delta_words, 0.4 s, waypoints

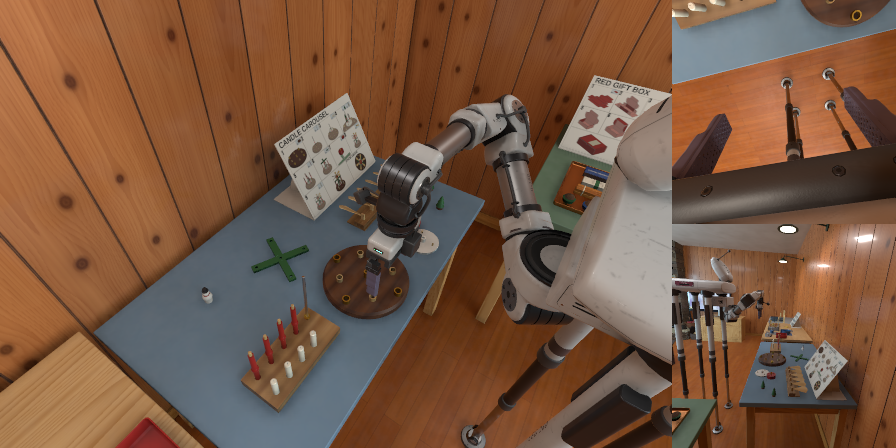R 105 605 467, 0 100 0, 58 0 82, 110. Base. Camera 990, 0 72 70, 100 0 0

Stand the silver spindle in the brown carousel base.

R left 70 down 35 away 43 tipnear 1 close 48 B500500500
